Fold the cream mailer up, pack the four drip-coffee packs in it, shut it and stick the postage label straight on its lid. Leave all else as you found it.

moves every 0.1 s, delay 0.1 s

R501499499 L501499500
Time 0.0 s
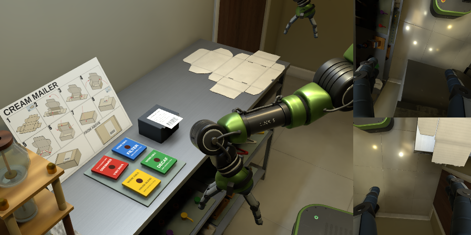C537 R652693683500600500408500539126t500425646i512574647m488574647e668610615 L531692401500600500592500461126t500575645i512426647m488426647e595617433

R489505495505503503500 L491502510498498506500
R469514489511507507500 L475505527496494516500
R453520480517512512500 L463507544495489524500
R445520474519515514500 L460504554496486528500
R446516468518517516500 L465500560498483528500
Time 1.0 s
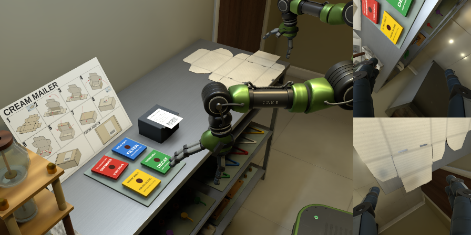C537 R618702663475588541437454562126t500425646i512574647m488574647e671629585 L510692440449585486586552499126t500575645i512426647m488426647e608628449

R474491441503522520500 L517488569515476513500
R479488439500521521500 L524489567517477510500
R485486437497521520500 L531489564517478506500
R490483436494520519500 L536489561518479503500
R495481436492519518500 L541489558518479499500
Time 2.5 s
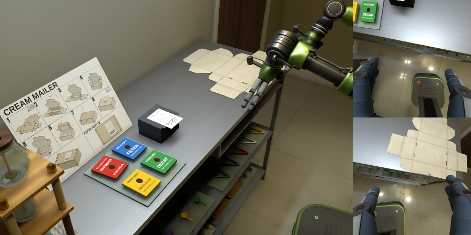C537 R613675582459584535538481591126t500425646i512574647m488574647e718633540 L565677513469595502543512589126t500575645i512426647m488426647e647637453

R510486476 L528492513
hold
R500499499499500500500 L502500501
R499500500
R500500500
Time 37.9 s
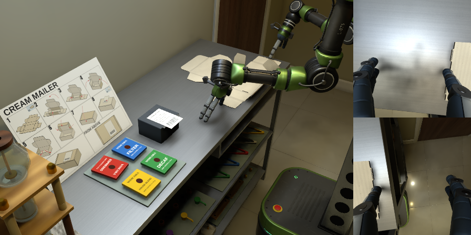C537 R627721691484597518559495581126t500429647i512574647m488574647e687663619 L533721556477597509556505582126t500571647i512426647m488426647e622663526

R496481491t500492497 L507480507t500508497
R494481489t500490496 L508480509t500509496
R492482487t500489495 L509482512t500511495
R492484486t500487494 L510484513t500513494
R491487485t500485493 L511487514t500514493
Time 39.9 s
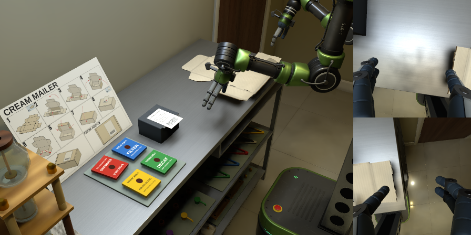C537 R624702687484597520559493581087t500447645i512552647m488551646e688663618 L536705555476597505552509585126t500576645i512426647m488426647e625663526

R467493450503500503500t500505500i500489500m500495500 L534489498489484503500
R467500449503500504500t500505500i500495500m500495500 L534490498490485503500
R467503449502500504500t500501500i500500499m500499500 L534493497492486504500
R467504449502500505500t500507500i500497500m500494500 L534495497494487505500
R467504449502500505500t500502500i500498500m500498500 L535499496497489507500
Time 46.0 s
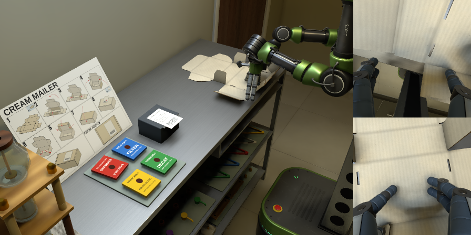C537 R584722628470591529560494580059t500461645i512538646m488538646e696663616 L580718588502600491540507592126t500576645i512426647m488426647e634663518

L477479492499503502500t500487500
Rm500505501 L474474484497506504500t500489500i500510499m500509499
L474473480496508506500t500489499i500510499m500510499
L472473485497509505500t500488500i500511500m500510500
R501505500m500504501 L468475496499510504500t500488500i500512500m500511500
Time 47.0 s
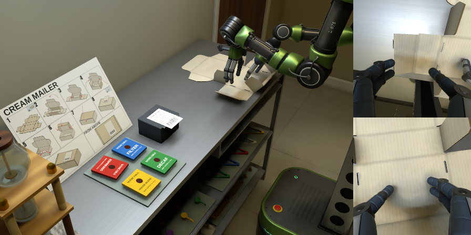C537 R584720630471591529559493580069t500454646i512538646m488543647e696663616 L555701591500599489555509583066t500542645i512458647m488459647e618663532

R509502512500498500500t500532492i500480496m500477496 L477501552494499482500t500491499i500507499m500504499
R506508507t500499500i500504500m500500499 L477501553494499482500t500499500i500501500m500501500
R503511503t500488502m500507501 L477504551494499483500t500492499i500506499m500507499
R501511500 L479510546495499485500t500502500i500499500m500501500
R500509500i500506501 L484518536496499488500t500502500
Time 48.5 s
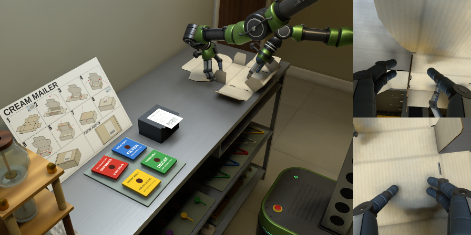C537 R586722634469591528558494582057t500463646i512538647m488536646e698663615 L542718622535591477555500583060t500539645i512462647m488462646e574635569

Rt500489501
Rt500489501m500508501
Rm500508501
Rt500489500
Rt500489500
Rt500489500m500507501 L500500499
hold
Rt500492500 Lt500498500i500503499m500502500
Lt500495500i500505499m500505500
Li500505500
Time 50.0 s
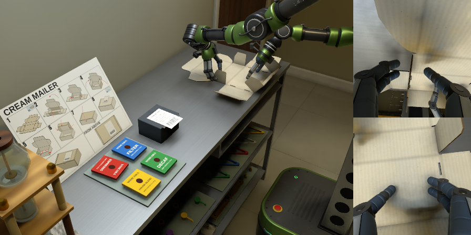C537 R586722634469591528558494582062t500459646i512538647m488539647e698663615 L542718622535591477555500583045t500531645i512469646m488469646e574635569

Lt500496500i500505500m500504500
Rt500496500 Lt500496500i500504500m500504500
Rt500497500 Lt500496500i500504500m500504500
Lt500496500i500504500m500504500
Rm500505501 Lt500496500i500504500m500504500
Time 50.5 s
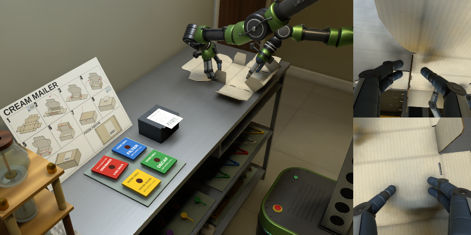C537 R586722634469591528558494582062t500459646i512538647m488539647e698663615 L542718622535591477555500583033t500525645i512475646m488475646e574635569

Rt500498501 Lt500496500i500504500m500504500
Lt500496500i500504500m500504500
Lt500496500i500504500m500504500
Rt500499501m500504501 Lt500496500i500504500m500504500
Rt500499500 Lt500496500i500504500m500504500
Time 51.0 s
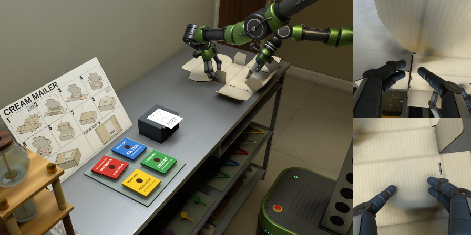C537 R586722634469591528558494582062t500459646i512538647m488539647e698663615 L542718622535591477555500583021t500519645i512481646m488481646e574635569

Lt500496500i500504500m500504500
Lt500496500i500504500m500504500
Rm500503501 Lt500496500i500504500m500504500
Rt500500501 Lt500496500i500504500m500504500
Lt500496500i500504500m500504500
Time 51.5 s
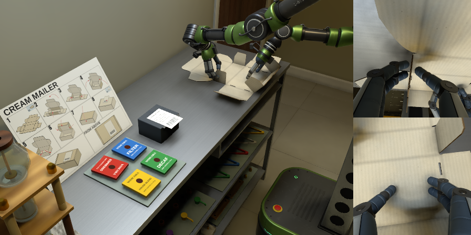C537 R586722634470591528558494581062t500459645i512538647m488539647e698663615 L542718622535591477555500583011t500514645i512486646m488486646e574635569

Lt500496500i500504500m500504500
Rt500501500m500502500 Lt500496500i500504500m500504500
Lt500496500i500505500m500504500
Lt500501500i500500501m500505500
Rm500501501 Lt500492496i500506497m500506497
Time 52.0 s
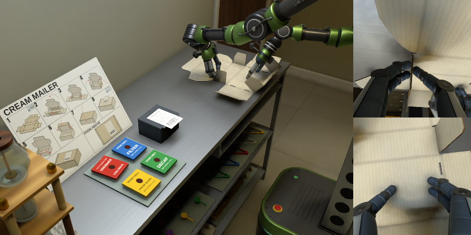C537 R586722633469591528558494582062t500460646i512538647m488539647e698663615 L542718622535591477555500583001t500509645i512490647m488490647e574635569

Lt500481489i500515492m500514493
Rt500502501m500500501 Lt500472482i500522488m500520489
Lm500520489
Rm500500501 L501499500m500521489
Rt500502500m500499501 Lt500475484
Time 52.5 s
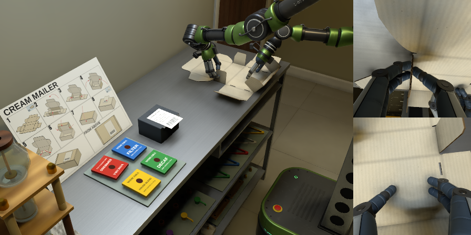C537 R586722633469591528558494582062t500460646i512538647m488540647e698663615 L542718621535591476555500583000t500506644i512492646m488492646e574635569

hold
hold
Rt500503500m500498501
hold
hold
hold
Rt500504500m500497500
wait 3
Rm500496500
hold
Rt500505501
Rm500495501
hold
Rt500505500
R503508501m500494500 L502497499503500504500
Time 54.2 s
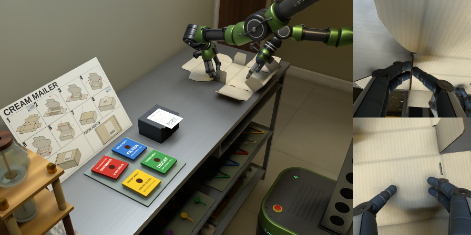C537 R586722633469591528558495582061t500460646i512538647m488540647e698663615 L542718621535591476555500583000t500506644i512492646m488492646e574635569

L505494497506500509500
L508491495509500513500
Rm500493500 L511488494510500516500t500476485i500522488m500522488
L512488493512499518500
Rt500506500 L514489492513499519500
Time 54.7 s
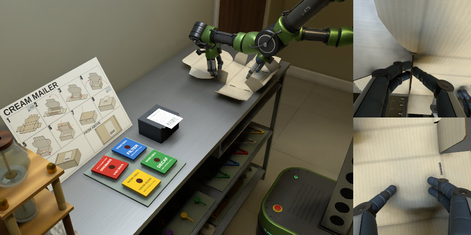C537 R586722633469591528558494582062t500460646i512538647m488539647e698663615 L543716620522596485555500583000t500506644i512493646m488492646e587648559

Rt500506499 L515490491513500519500
Rm500492500 L516491490513500519500
L517492491513500520500
L517494491513500520500
L518495491513500520500
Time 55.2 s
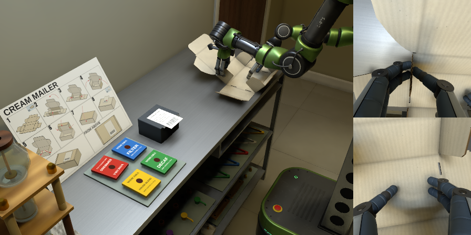C537 R586722633470591528557494582059t500463645i512538647m488539647e698663615 L548712617492600505555500584000t500506644i512492646m488493646e608660542

Rm500492500 L518497491513501519500
Rt500502501 L518499491513501520500
Rt500501501 L517502491513501520500
Rt500500502 L517504491513500520500
Rt500499502 L518507491513501519500
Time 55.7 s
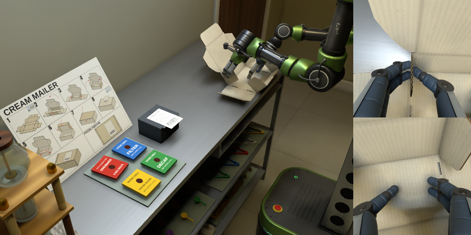C537 R587722633470591528557493582057t500465645i512538647m488539647e698663615 L554711613463590524555500584000t500506644i512492646m488493646e627663525

Rt500498501m500492500 L518510491513501519500
Rt500497501 L517513491513501519500
Rt500496501 L515515491512500518500
Rt500495501 L511514493508500512500
hold
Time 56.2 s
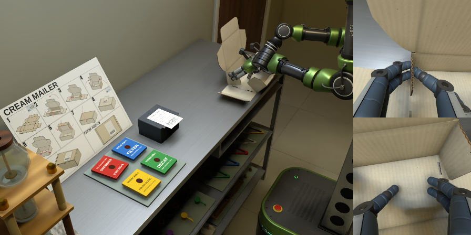C537 R587722633469591528557494582056t500464646i512538647m488537647e698663615 L560712610438567541555500584000t500506644i512492645m488493646e641661509

Rt500494501
Rt500494500
Rt500494500
R500504500t500491500i500502500m500497500
R500488498t500481500i500511500m500508501 L501509499500503497500
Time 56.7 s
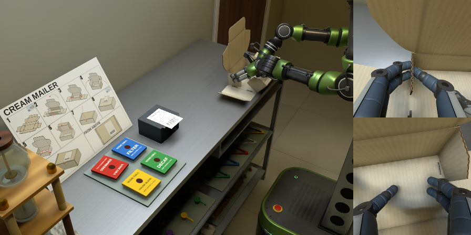C537 R587722634469591528557494582057t500463645i512538647m488536646e698663615 L561713609434562543554500584000t500506644i512492645m488493646e643660506

R501468495t500469499i500519500m500520501 L500510499501505496500
R505450493t500469498i500525500m500528500 L500510498503507496500
R513447490501502501500t500476499i500527500m500531499 L501509499503507496500t500474484i500521490m500520489
R526463480501505503500t500489500
R538482470501508505500i500510499m500512499
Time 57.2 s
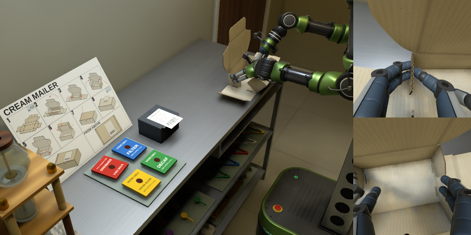C537 R590706631470591529558493581125t500425645i512568647m488567648e700663615 L561713608439561550560495580000t500506644i512493645m488492646e644660508

R546495462502509506500
R549500459502510507500 L501509501499501498500
R549503459502510507500
R546506461502510507500
R532518471501507506500
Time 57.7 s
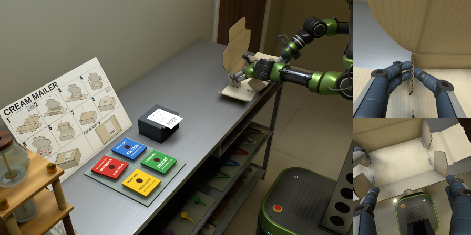C537 R610704614466587537570497571126t500425645i512574647m488574647e723657623 L561713608440561551561494579000t500506644i512493645m488492646e644660508

R515529483
R499533496
R488528506
R479514514
R475502519
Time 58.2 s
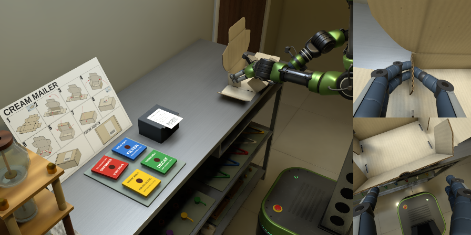C537 R613715609464585539573499568126t500425645i512574647m488574647e725654633 L561713608440561551561494579000t500506644i512492645m488492646e644660508

R475493521 L502510501500501500500
R478490519 L502510501502501503500
R487492514 L502511500505501508500
R494496508500501501500 L502511500507501511500
R500499505t500499500 L502510499508500512500
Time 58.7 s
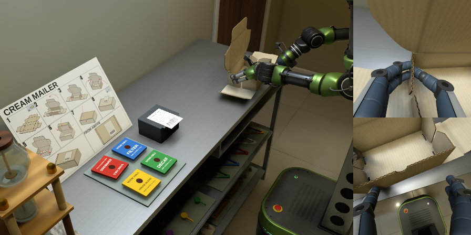C537 R605712616464585539573499568126t500426646i512574647m488574647e722657624 L561714609436554555562495578000t500506644i512493645m488492646e645660508

R501500504 L502510499508500511500
R502500504 L501511499506500509500
R502500503t500498500 L500511499504500507500
Rt500498500
Rt500499500
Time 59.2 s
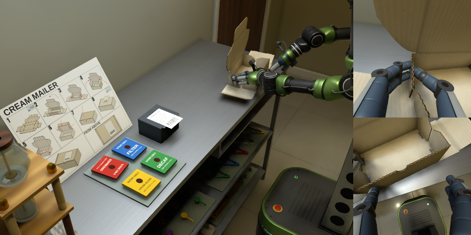C537 R606712618464585539573500568126t500424646i512574647m488574647e723657623 L561714609428537559563496578000t500506644i512492646m488492645e646659506

hold
Rt500500499
hold
hold
hold
R498501501
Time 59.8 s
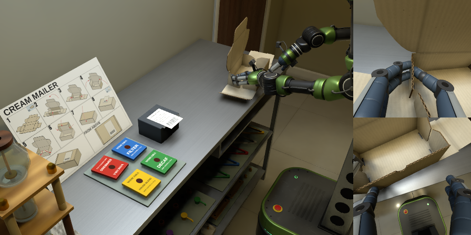C537 R606712618464585539574500568126t500424645i512574647m488574647e723656623 L561714609428537559563496578000t500506644i512492646m488492645e646659506

R498501502
Rt500501500
hold
R498501501
hold
Rt500501501
R505496506500498499500
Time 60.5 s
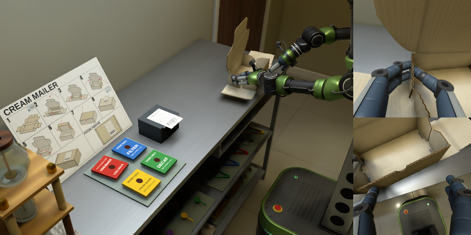C537 R606712618464585539573500568126t500425645i512574647m488574647e723656623 L561714609428537559563496578000t500506644i512492646m488492645e646659506

R516487515501495498500
R522480528502491498500
R521479542504487497500
R515479551504484497500
R510479556504483498500 L500509499500500499500
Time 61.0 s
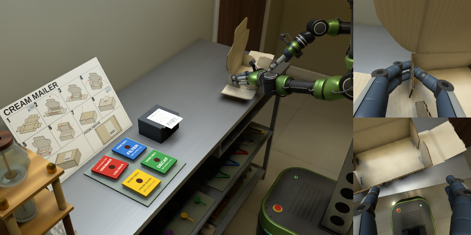C537 R613706629462585537565496576126t500425646i512574647m488574647e731653615 L561714609428536559563497578000t500506644i512492646m488492645e646659506

R504481558504483499500
R497486561503484499500
R490491562502486499500
R484495562502488499500
R481497561501489499500
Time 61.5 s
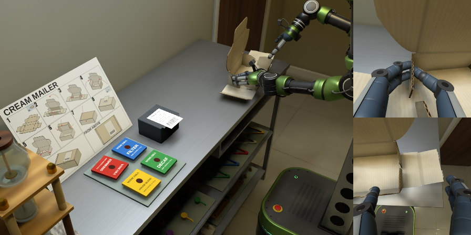C537 R613699654455584530544492589126t500425646i512574647m488574647e713658597 L561714608428536560563496578000t500506644i512492646m488492645e646659506

R480498561501489500500
R479498561501489500500
R479498560501489500500
R482500561501490501500
R490504561501490502500
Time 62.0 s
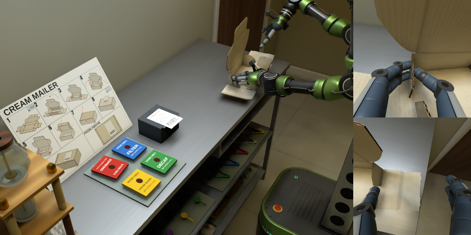C537 R604698681450583523528491596126t500425646i512574647m488574647e690663615 L561714609428536559563496578000t500506644i512492646m488492645e646659506

R499508561501491504500
R508512560502492506500
R512520555501492508500
R510531545501491508500
R505543531500491507500
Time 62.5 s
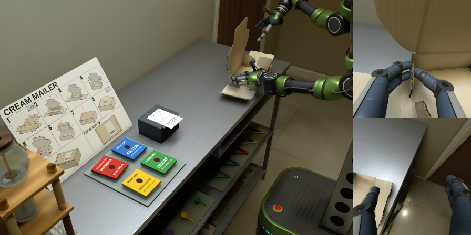C537 R605704707440578516515491599126t500425646i512574647m488574647e679661636 L561714609428536559563496578000t500506644i512492646m488492645e646659506

R499553515500491505500
R496549503500492503500
R496531498
R498513497500498500500
hold
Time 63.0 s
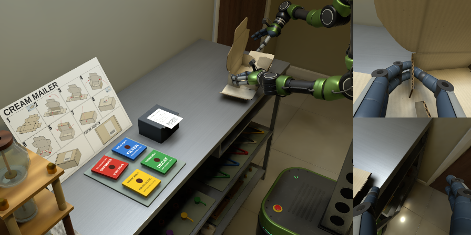C537 R604722713433574508504492600126t500425646i512574647m488574647e675657649 L561714609428536559563496578000t500506644i512492646m488492645e646659506

hold
hold
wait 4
R507479497501507496500 L500506500496500493500
R514459491501514493500 L499502501492500487500
R518450476501519491500 L499499500489500483500
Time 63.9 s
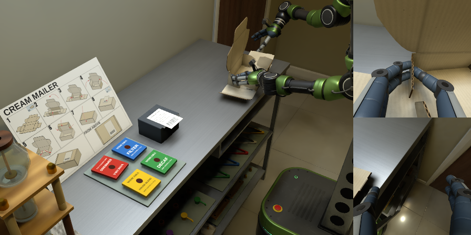C537 R605721713434575509505492600126t500425646i512574647m488574647e675657648 L561714609429538559563496578000t500506644i512492646m488492645e646659506

R518456461500519492500 L498498500488500482500
R515466448500518493500 L500499500490495487500
R513473441500517494500 L501501501493490492500
R512477437500516494500 L504503502495487497500t500475484i500520490m500522488
R512478436499515495500 L504504502497487499500
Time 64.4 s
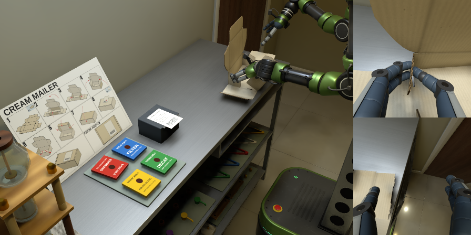C537 R612704699448582525529489595126t500425646i512574647m488574647e686663622 L561713609437559550559495580000t500506644i512493645m488492646e644660507

R511482436499515496500 L503507501498490500500
R511487436499514497500 L502509501
R512495436499512499500
R514503436498510501500 L501509499
R514509437498509503500
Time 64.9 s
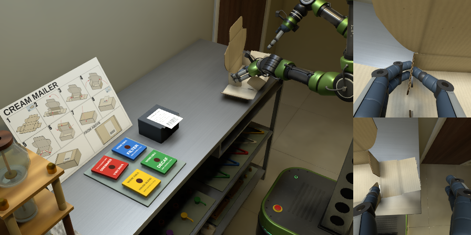C537 R618696668462585536551487585126t500425646i512574647m488574647e704660599 L562713610430560539547497588000t500506643i512493645m488491646e641660505

R514512438498509503500
R514513438498508504500
R513515440497507504500
R507520446497505504500
R500526453496503504500 Lm500523487
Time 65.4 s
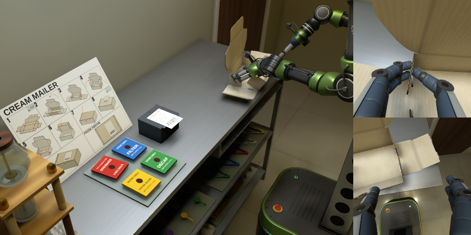C537 R624701640464585539563492577126t500425646i512574647m488574647e733649596 L562713610430560539547497588000t500506643i512493645m488491646e641660505

R492533462496500504500
R489535471496498504500
R490525482497498503500
hold
R498503497
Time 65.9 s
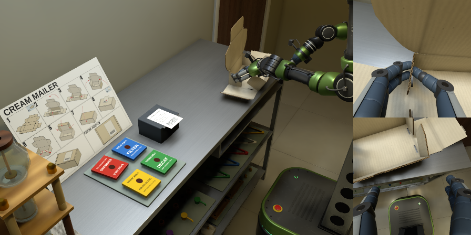C537 R622714624460585535564499577126t500425646i512574647m488574647e740648615 L562713610430560539546497589000t500506643i512493645m488491646e641660504

hold
hold
R489503504 L502509499
R480505506 L505509499
R477504506
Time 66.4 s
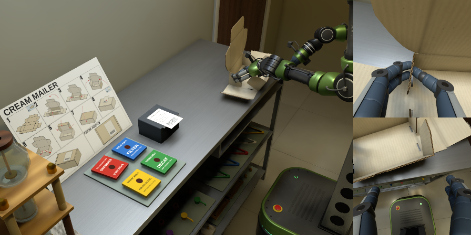C537 R620715624459585534564500577126t500425646i512574647m488574647e739649615 L562714610430560539546497589000t500506643i512493645m488491646e641660504

R481500504 Lt500476485i500519491m500524486
R484496503 L502508499500501500500
R484492502 L502508500501501502500
R483491502t500499500 L502508500502501504500
R483491501 L502508500503500507500
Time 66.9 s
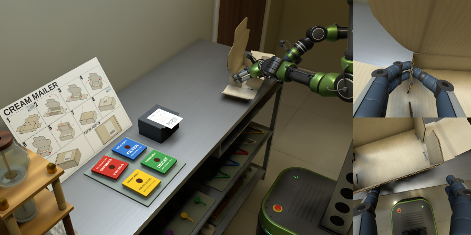C537 R612714626459585534564500577126t500426646i512574647m488574647e731653613 L563714610429557540547497588000t500506643i512493645m488491646e641659503

R487494501t500498499 L502508500505500509500
L502508499505500511500
L501509499505500511500
Rt500498499 L501509499504500510500
Rt500497499 L501509498503500509500
